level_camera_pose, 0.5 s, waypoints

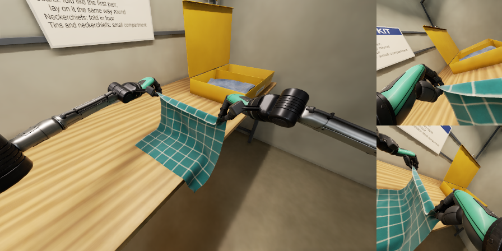R 123 270 409, -26 90 36, -18 -41 89, 0, tips 14 44 124, 25 49 125, 4 50 127, -13 47 122, -28 49 110. L -146 278 638, 33 77 55, -13 61 -78, 0, tips 15 -44 122, 21 -57 125, 4 -57 124, -13 -53 122, -28 -54 109. Base. Head 0 28. Camera 1290, 0 60 80, 100 0 0
R531567352474590536482459589000t500500500i500500500m500500500r500500500l500500500 L464569409533577555487561422000t500500500i500500500m500500500r500500500l500500500 B500500500 E500500

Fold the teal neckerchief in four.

R538573361474590536482459589000t503520491i494487494m501491495 L471575418533575558488564424001t502492496i499509497m500502499
